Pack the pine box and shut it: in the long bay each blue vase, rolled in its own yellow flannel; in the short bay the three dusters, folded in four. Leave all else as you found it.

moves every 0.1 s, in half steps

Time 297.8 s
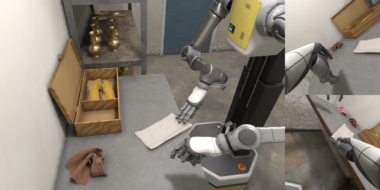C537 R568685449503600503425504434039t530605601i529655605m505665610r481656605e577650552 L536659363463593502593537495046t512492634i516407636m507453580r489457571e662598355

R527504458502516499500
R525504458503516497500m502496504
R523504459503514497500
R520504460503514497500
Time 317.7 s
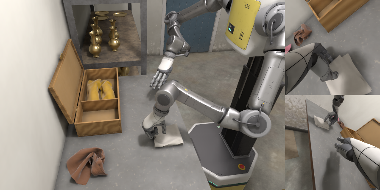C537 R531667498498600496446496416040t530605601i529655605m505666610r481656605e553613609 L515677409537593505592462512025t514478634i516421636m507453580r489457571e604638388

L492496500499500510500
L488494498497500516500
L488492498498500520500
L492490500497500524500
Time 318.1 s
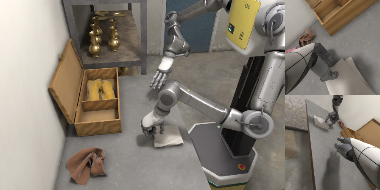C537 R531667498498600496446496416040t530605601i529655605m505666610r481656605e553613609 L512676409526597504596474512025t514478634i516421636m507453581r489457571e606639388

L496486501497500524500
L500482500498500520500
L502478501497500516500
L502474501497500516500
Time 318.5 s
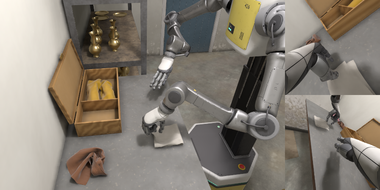C537 R531667498498600496446496416040t530605601i529655605m505666610r481656605e553613609 L511672409512599501598488513025t514478634i516421636m507453581r489457571e612641388

L502472501499500516500
L504472501498500514500
L506476502499500510500
L504480501500500508500
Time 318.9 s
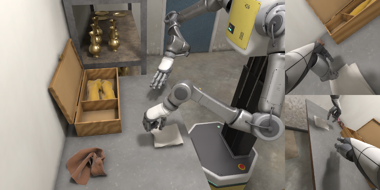C537 R531667498498600496446496416040t530605601i529655605m505666610r481656605e553613609 L511667409502600501599498513025t514478634i516421636m507453581r489457571e616642388

L502488501
hold
hold
L506494502499500502500t500501501i500499500
L514490502498500506500t499505501i500495500
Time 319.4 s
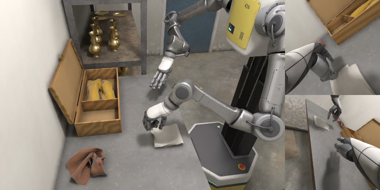C537 R531667498498600496446496416040t530605601i529655605m505666610r481656605e553613609 L511666409501600500599499513025t514478634i516421636m507453581r489457571e617642387

L526484504499500510500t498508500i500492500
L534480504498500514500t498510500i500490500
L542480506497500518500t498511500i500489500
L548480506498500520500t498511500i500489500
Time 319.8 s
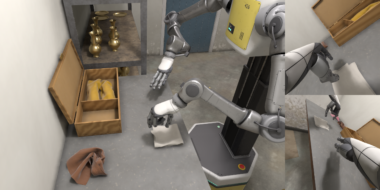C537 R531667497498600496446496416040t530605601i529655605m505666610r481656605e553613609 L517662409491600499599510513041t512488634i516410636m507453581r489457571e626644388

L550484507498500520500t498509500i500491500
L550490507498500520500t499505499
L550496509498500520500
L552500509498500520500e585506524
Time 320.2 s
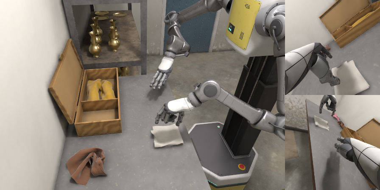C537 R531667498498600496446496416040t530605601i529655605m505666610r481656605e553613609 L527660411476597497596525513053t511496634i516401636m507453581r489457571e643646391

L558506509496500520500e593504530
L562512510496500520500e600504543
L562518510497500522500e602504556
L558522509497500522500
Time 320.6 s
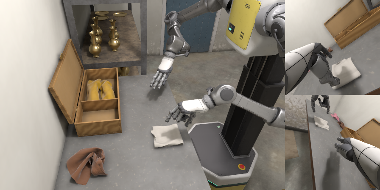C537 R531667497498600496446496416040t530605601i529655605m505666610r481656605e553613609 L539661413461592495591539512053t511497634i516401636m507453581r489457571e664647400

L552528509498500520500
L545530510498500520500
L534532506498500520500
L522532503499500518500
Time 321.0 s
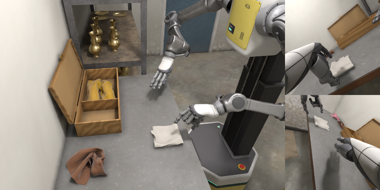C537 R531667498498600496446496416040t530605601i529655605m505666610r481656605e553613609 L548667414448585493584553511054t511497634i516401636m507453581r489457571e682647416

L512536502
L508540502
L504544501
L504548501
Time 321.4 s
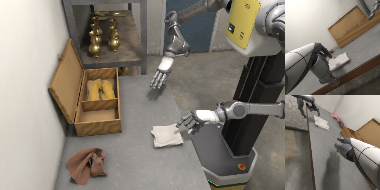C537 R531667498498600496446496416040t530605601i529655605m505666610r481656605e553613609 L549675415444583493582557511054t511497634i516401636m507453581r489457571e684648425

L504546501
L502542501
L502530501
L502518499
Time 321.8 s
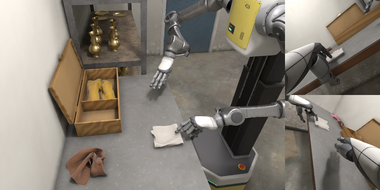C537 R531667498498600496446496416040t530605601i529655605m505666610r481656605e553613609 L549684415444583493582556511054t511497634i516401636m507453581r489457571e683649431

L502508501
hold
hold
hold
L502500499
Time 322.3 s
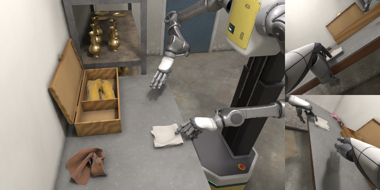C537 R531667498498600496446496416040t530605601i529655605m505666610r481656605e553613609 L549686415444583493582556511054t511497634i516401636m507453581r489457571e683649431

L502504499
L502508501
L500508500
L500506500
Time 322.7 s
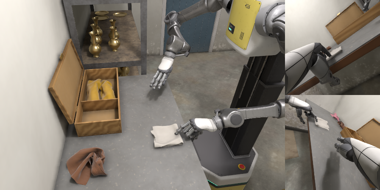C537 R531667498498600496446496416040t530605601i529655605m505666610r481656605e553613609 L549687415444582493582557511054t511497634i516400636m507453581r489457571e683649432

L502504501i501502499
L504502499i501503500
L506502500
L510502501
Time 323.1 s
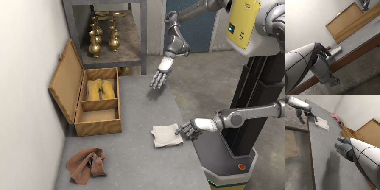C537 R531667498498600496446496416040t530605601i529655605m505666610r481656605e553613609 L550688415444582493582557511055t511497634i516398635m507453581r489457571e683649433

L516500503i500505500
L522500503i500506500
L527502502i500507501
L529502502
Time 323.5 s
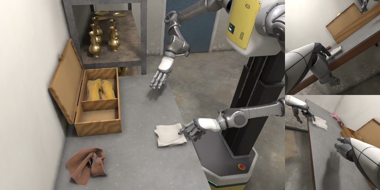C537 R531667498498600496446496416040t530605601i529655605m505666610r481656605e553613609 L554688415444582493582557511054t511497634i516399635m507453581r489457571e686648435

L528502504
L528502504i500507501
L529502502i500508501
L527502502
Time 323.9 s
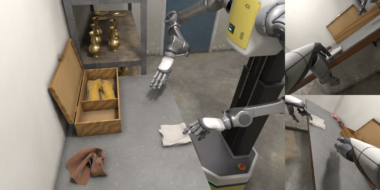C537 R531667498498600496446496416040t530605601i529655605m505666610r481656605e553613609 L560688416444582493582557511054t511497634i516399635m507453581r489457571e691645437

L525502501i501508501
L520502502i501509501
L514504502
L508504500
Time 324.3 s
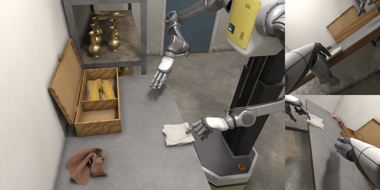C537 R531667498498600496446496416040t530605601i529655605m505666610r481656605e553613609 L563687417443582493581557511054t511497634i516400635m507453581r489457571e694643439

hold
Li500509501
Li500510501
hold
L502496499500500500500
L502490499
L500486500501500498500
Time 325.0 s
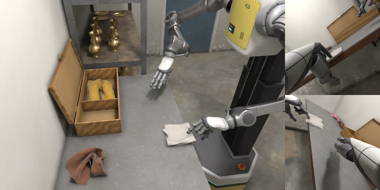C537 R531667498498600496446496416040t530605601i529655605m505666610r481656605e553613609 L563686416443582493581558511051t511497634i516406636m507453581r489457571e695643439

L494484500
L488486498i501501500
L484496497i500495499
L486504498i500492499
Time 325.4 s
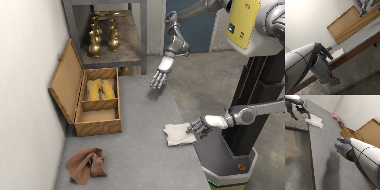C537 R531667498498600496446496416040t530605601i529655605m505666610r481656605e553613609 L561684416444582493582557511050t511497634i517408636m507453581r489457571e693644436

L494508500
L500508500
hold
hold
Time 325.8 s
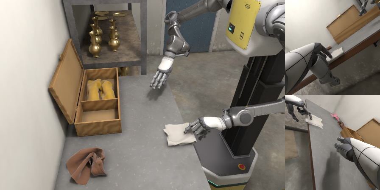C537 R531667498498600496446496416040t530605601i529655605m505666610r481656605e553613609 L560686416444582493582557511053t511497634i516402635m507453581r489457571e692645436

hold
L500500500
L500504500
L502508501
L502508501
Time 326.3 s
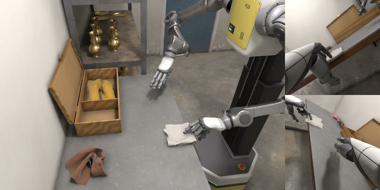C537 R531667498498600496446496416040t530605601i529655605m505666610r481656605e553613609 L560687416444582493582557511054t511497634i516401635m507453581r489457571e692645437

L502506501
L502502501
L502500499i500502501
L506500500
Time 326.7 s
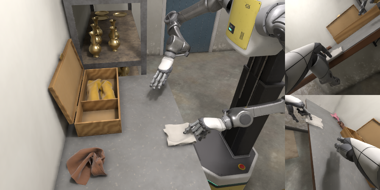C537 R531667498498600496446496416040t530605601i529655605m505666610r481656605e553613609 L560687416443582493581557511054t511497634i516399635m507453581r489457571e692645437

L512502502i500503501
L516502503
L516500501i500505500
L515500500i500506500
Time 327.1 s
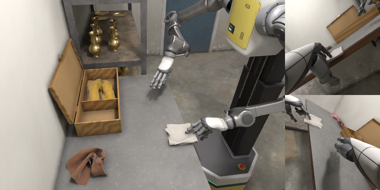C537 R531667498498600496446496416040t530605601i529655605m505666610r481656605e553613609 L562687417443582493581557511054t511497634i516399635m507453581r489457571e694644439

L510502501i500506500
Li500506501
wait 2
Li501507501
L500496500500500500500
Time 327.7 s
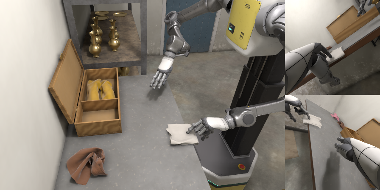C537 R531667498498600496446496416040t530605601i529655605m505666610r481656605e553613609 L563687417443582493581557511054t511497634i516400635m507453581r489457571e694643439

L496492499
L490488499501500498500
L480484498
L470486497
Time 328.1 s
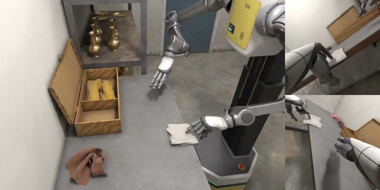C537 R531667498498600496446496416040t530605601i529655605m505666610r481656605e553613609 L561685416444582493582557511051t511497634i516406636m507453581r489457571e693644436

L463492497i500497499
L461498499i500495499
L458500502
L461500503
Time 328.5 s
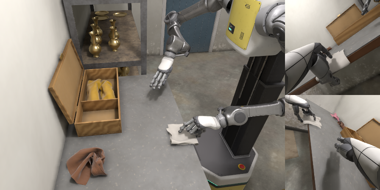C537 R531667498498600496446496416040t530605601i529655605m505666610r481656605e553613609 L552685416444582493582557511053t511497634i516402635m507453581r489457571e685648433

L472498502
L485498500
L496498501
hold
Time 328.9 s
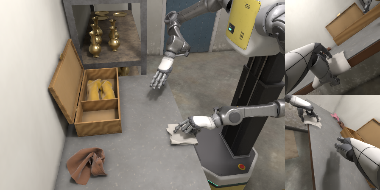C537 R531667498498600496446496416040t530605601i529655605m505666610r481656605e553613609 L548685416444582493582557511053t511497634i516402635m507453581r489457571e682650432

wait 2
L504498499t501495500i500505500
L506496500t501494500i500507500
L506496500t501494500
L506496500t501495500i500506500
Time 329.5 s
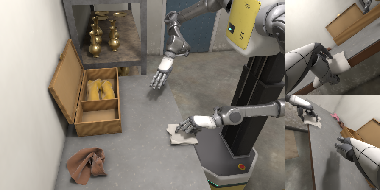C537 R531667498498600496446496416040t530605601i529655605m505666610r481656605e553613609 L548684416444582493582557511045t512491634i517408635m507453581r489457571e682650432

L506496500t501495500i500506500
L506496500t501495500i500506500
L506496500t501496500i500505500
L508494500t501497500i500505500
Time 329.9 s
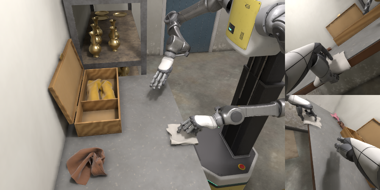C537 R531667498498600496446496416040t530605601i529655605m505666610r481656605e553613609 L549684416444582493582557511036t513486634i517414635m507453581r489457571e683649432

L508494500i499505500
L506496500i499505500
L506496500t500498500i500504500
L507496498t500498500i500504500
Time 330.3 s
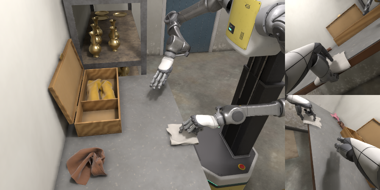C537 R531667498498600496446496416040t530605601i529655605m505666610r481656605e553613609 L550683416444582493582557511031t513484633i516420635m507453581r489457571e685648432

L507496498t500497500i500504500
L508496500t500496500i500504500
L508496500t500496500i500504500
L506496500t500496500i500504500
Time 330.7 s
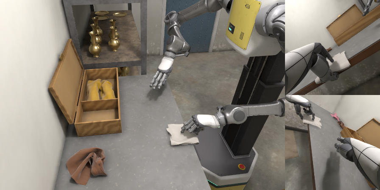C537 R531667498498600496446496416040t530605601i529655605m505666610r481656605e553613609 L552682416444582493582557511026t514480634i516424635m507453581r489457571e686648432

L506494500t501496500i500504500
L506496500i500504500
L506496500t501496500i500504500
L506496500i500504500
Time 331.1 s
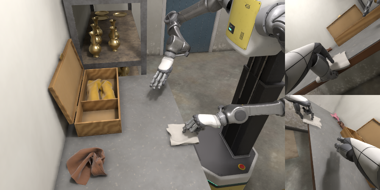C537 R531667498498600496446496416040t530605601i529655605m505666610r481656605e553613609 L553682416444582493582557511020t514477634i516428635m507453581r489457571e687647432

L506496500t500497501i500504500
L508498500t500497501i500505500
L508500500t500496500i500505500
L506502500t501494500i501505500
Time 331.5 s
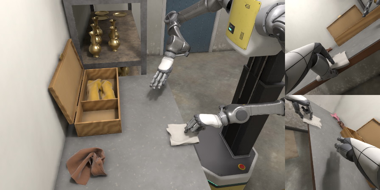C537 R531667498498600496446496416040t530605601i529655605m505666610r481656605e553613609 L554681416444582493582557511013t515473634i517434635m507453581r489457571e688646432

L506502500t501494500i501505500
L508502500i501505500
L508502500t501495500i500505500
L506504500t501495500i501507500
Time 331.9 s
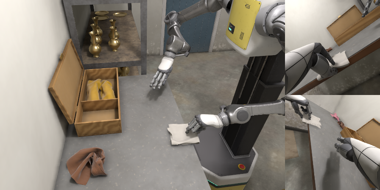C537 R531667498498600496446496416040t530605601i529655605m505666610r481656605e553613609 L555682416444582493582557511006t516467634i517436636m507453581r489457571e689646433

L504504499t501495500i501506499
L504504499t501495500i501503499
L502504499t501494500i500503498
L502504499t501494500
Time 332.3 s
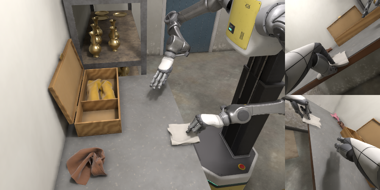C537 R531667498498600496446496416040t530605601i529655605m505666610r481656605e553613609 L556682416443582493581557511000t516462635i517438637m507453581r489457571e689646433

L502502499t501494500
L502500499t501493499i500502498
Lt501493499
L502500499t501492499
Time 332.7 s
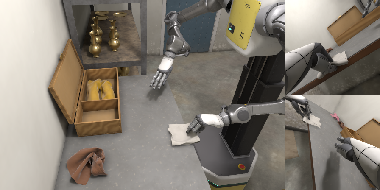C537 R531667498498600496446496416040t530605601i529655605m505666610r481656605e553613609 L556682416444582493582557511000t517458635i517437637m507453581r489457571e690646433

L500498500
Li501506498
Lt501488495i502515495m500500497r500500498
Lt502480492i504523492r500500497
